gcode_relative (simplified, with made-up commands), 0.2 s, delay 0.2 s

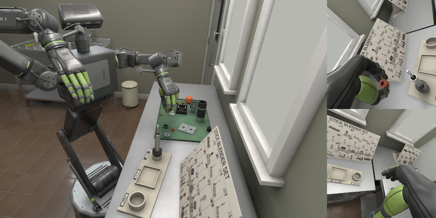R 392 -244 442, 0 0 -100, 100 0 0, 96, tips 15 -12 123, 21 106 124, 4 106 125, -13 107 122, -28 104 102. L 493 97 275, 10 -4 -99, -93 34 -10, 16, tips 15 -31 124, 24 -61 126, 6 -63 126, -10 -43 56, -22 -42 51. Base. Camera 953 -516 721, -53 68 -51, 78 63 3

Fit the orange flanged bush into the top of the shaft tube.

T1 G91 G1 X0.1 Y-0.9 Z-0.2
T2 G91 G1 X0.9 Y-20.5 Z-10.2 A-0.2 B0.1 C-0.3 S1.1
